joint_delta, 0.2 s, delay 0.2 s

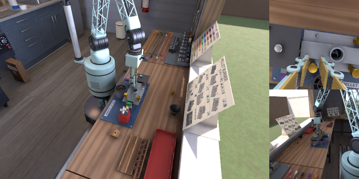R joints 128 17 125 0 37 -38, -311 -440 111, 0 0 -100, -100 0 0, 30. Torso joints 22. Base. Camera -1151 -692 823, 72 21 -66, 30 -95 3

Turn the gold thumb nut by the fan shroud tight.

R516484529501485483500 B500500500
